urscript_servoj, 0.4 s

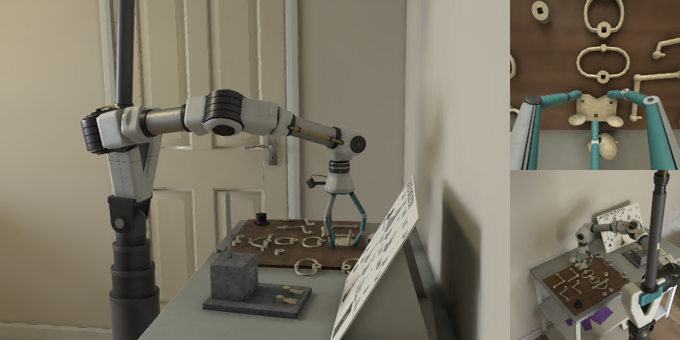R joints 106 12 -122 56 -63 72 152, 681 -18 24, 0 0 -100, 41 91 0, 63, tips 0 -37 199, 30 16 198, -37 21 199. Torso joints 289. Camera 897 -1583 485, -28 95 -16, 96 28 -3
servoj([1.8498, 0.2030, -2.1358, 0.9775, -1.1048, 1.2567, 2.6442])
rq_move(164)
set_thumb([0.000, -0.037, 0.199])
set_index([0.030, 0.016, 0.198])
set_middle([-0.037, 0.021, 0.199])
set_torso([0.289])

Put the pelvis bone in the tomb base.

servoj([1.9125, 0.2470, -2.1045, 1.0240, -1.1036, 1.3171, 2.5027])
rq_move(185)
set_thumb([0.000, -0.031, 0.198])
set_index([0.024, 0.020, 0.197])
set_middle([-0.024, 0.011, 0.197])
